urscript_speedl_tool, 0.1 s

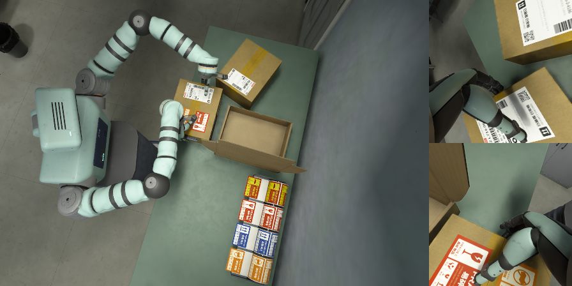R -117 1130 290, 43 85 30, -36 47 -81, 78, tips 13 -11 103, 18 87 105, 2 72 106. L -50 1131 500, -14 85 -51, 8 -50 -86, 73, tips 13 11 103, 17 -75 107, 3 -75 106. Base. Camera 1270, -1 98 20, 100 1 0

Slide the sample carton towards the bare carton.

speedl(in_tool([0.002, 0.005, -0.010, 0.00, 0.00, 0.00]), a=5) # right
rq_move(22) # right
set_thumb([0.000, 0.000, 0.000]) # right
set_index([0.000, 0.000, 0.000]) # right
set_middle([0.001, 0.011, 0.002]) # right
speedl(in_tool([0.002, -0.004, -0.006, 0.00, 0.00, 0.00]), a=5) # left
rq_move(13) # left
set_thumb([0.000, 0.000, 0.000]) # left
set_index([0.006, -0.063, -0.010]) # left
set_middle([0.001, -0.040, -0.001]) # left
set_base([0.000, 0.000, 0.00])
